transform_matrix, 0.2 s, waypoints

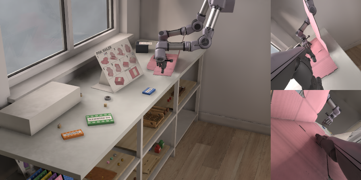R 434 -120 742, 13 26 -96, 2 96 26, 29, tips 56 104 74, 30 143 97, 5 154 102, -20 144 98, -45 123 84. L 409 268 820, -2 -21 -98, 9 97 -21, 30, tips 16 -15 109, 24 -77 110, 5 -44 74, -11 -40 66, -27 -37 60. Base. Camera 412 2835 1793, 7 -91 -41, -100 -8 1
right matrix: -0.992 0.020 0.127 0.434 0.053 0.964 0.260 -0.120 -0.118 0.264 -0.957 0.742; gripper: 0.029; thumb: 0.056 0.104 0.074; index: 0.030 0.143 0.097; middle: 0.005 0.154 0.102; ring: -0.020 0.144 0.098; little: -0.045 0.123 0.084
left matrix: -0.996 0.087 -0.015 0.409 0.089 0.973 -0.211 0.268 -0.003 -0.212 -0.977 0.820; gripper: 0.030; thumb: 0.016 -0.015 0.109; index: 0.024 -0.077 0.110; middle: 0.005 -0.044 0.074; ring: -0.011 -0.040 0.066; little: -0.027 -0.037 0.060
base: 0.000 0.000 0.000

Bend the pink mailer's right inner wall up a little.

right matrix: -0.992 0.004 0.126 0.424 0.028 0.982 0.186 -0.124 -0.123 0.188 -0.975 0.729; gripper: 0.015; index: 0.027 0.123 0.114; middle: 0.005 0.146 0.110; ring: -0.020 0.145 0.096; little: -0.044 0.124 0.084
left matrix: -0.993 0.120 -0.021 0.416 0.122 0.970 -0.210 0.259 -0.005 -0.211 -0.977 0.783; gripper: 0.024; thumb: 0.016 -0.019 0.109; index: 0.023 -0.074 0.110; middle: 0.005 -0.044 0.075; little: -0.027 -0.037 0.059
